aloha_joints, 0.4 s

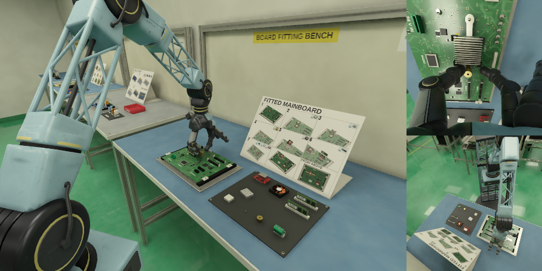R joints -3 36 -12 98 9 48 18, 746 -75 56, 0 0 -100, 85 -53 0, 30, tips 0 -31 177, 30 124 157, 0 22 178, -30 125 157. Torso joints 447. Base. Camera -104 -378 527, 86 30 -41, 31 -95 -5
[-0.045, 0.621, -0.211, 1.705, 0.164, 0.834, 0.322, 0.20, 0.000, -0.031, 0.177, 0.030, 0.124, 0.157, 0.000, 0.022, 0.178, -0.030, 0.125, 0.157, 0.447, 0.000, 0.000, 0.000]

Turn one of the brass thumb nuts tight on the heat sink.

[-0.055, 0.571, -0.213, 1.797, 0.161, 0.786, 0.325, 0.09, 0.000, -0.025, 0.176, 0.030, 0.124, 0.157, 0.000, 0.022, 0.178, -0.030, 0.125, 0.156, 0.447, 0.000, 0.000, 0.000]
